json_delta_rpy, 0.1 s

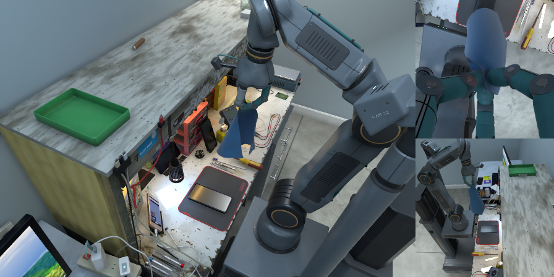R 250 -10 1257, 9 -7 -99, -20 -98 5, 0, tips 0 -6 143, 10 6 143, -3 2 142. Camera 93 568 1689, 30 -67 -68, -89 -45 4

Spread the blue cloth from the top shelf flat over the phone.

{"arm": {"position": {"x": -7.6, "y": 17.8, "z": -1.9}, "rotation": {"roll": 0.9, "pitch": 0.5, "yaw": -2.7}, "grip": 0.22}}
